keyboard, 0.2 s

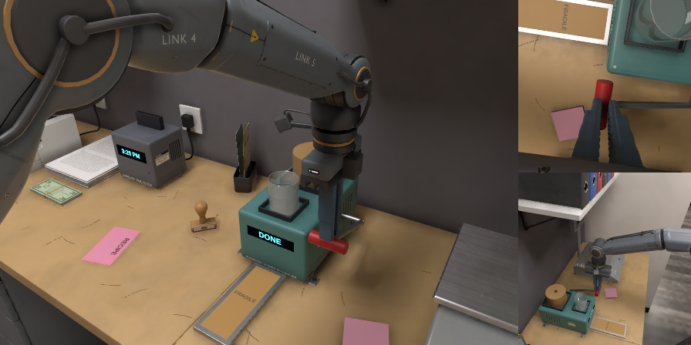R 105 453 586, 0 100 0, 56 0 83, 10. Camera 608, -2 49 87, 100 4 0

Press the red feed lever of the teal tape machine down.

> d11 r35 w17
